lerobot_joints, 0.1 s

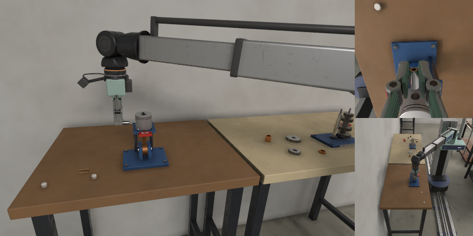R joints 36 93 217 221 0 -93 144, 773 -533 157, 1 0 -100, 0 -100 0, 13. Torso joints 698. Camera 741 123 399, -22 -91 -35, -97 23 3
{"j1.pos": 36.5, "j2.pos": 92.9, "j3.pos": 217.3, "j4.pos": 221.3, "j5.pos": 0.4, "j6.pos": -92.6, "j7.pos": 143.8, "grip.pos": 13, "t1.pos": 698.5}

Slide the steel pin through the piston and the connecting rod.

{"j1.pos": 36.7, "j2.pos": 93.0, "j3.pos": 214.8, "j4.pos": 218.8, "j5.pos": 0.3, "j6.pos": -92.9, "j7.pos": 143.7, "grip.pos": 0, "t1.pos": 698.5}
